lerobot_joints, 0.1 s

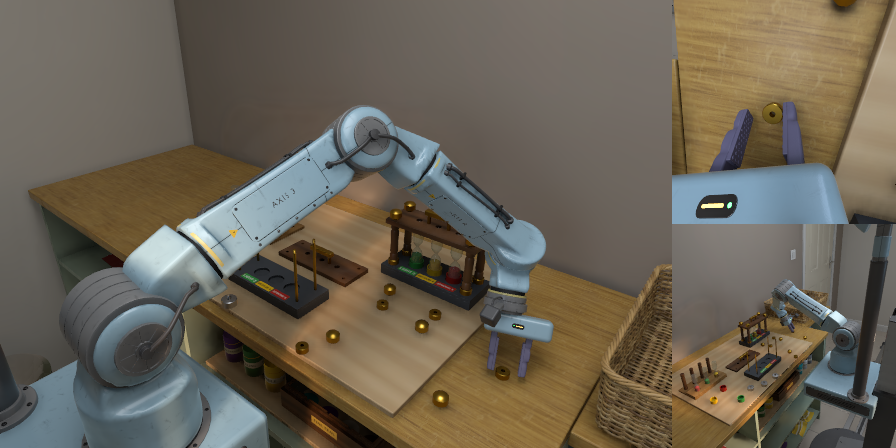R joints 6 64 -35 79 -11 75 -76, 524 -292 25, -47 -17 -87, -34 94 0, 37. Torso joints 571. Base. Camera -135 -514 614, 67 59 -45, 65 -76 -1
{"j1.pos": 6.1, "j2.pos": 64.4, "j3.pos": -34.9, "j4.pos": 79.2, "j5.pos": -10.6, "j6.pos": 74.6, "j7.pos": -75.8, "grip.pos": 51, "t1.pos": 570.7, "forward.pos": 0.0, "left.pos": 0.0, "turn_left.pos": 0.0}

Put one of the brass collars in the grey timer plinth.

{"j1.pos": 6.4, "j2.pos": 65.2, "j3.pos": -34.6, "j4.pos": 78.8, "j5.pos": -10.2, "j6.pos": 74.0, "j7.pos": -75.4, "grip.pos": 51, "t1.pos": 570.8, "forward.pos": 0.0, "left.pos": -0.2, "turn_left.pos": 0.0}
